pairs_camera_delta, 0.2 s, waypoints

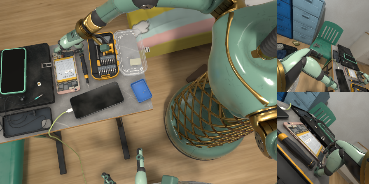R -235 -132 931, -21 35 91, -94 17 -28, 18, tips 14 18 91, 14 61 92, 6 37 62. L -35 165 619, -38 -64 67, 78 -61 -14, 81, tips 13 10 103, 18 -89 104, 3 -89 105. Camera 853, 0 -30 -95

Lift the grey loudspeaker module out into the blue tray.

R: position x=+2 y=-1 z=-1 rotation rx=-0.4 ry=-1.3 rz=+0.4 grip=-1 thumb thumb_x=+0 thumb_y=+0 thumb_z=-1 index index_x=+0 index_y=-1 index_z=-1 middle middle_x=+0 middle_y=+0 middle_z=-1 | L: position x=+0 y=+0 z=+0
